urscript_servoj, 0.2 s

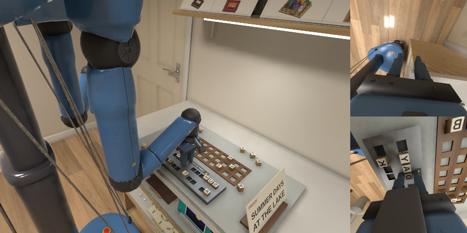R joints -9 -6 114 0 -108 -81, 391 -168 889, 0 0 -100, 100 -1 0, 29. L joints 55 -7 121 0 -113 -145, 249 459 919, 0 0 -100, 100 0 0, 34. Torso joints 751. Base. Camera -104 -613 1502, 59 63 -51, 75 -66 4
servoj([-0.1503, -0.1017, 1.9812, 0.0011, -1.8786, -1.4104]) # right
rq_move(177) # right
servoj([0.9672, -0.1284, 2.1054, 0.0048, -1.9792, -2.5333]) # left
rq_move(163) # left
set_torso([0.751])
set_base([0.000, 0.000, 0.0000])

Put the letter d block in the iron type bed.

rq_move(163) # right
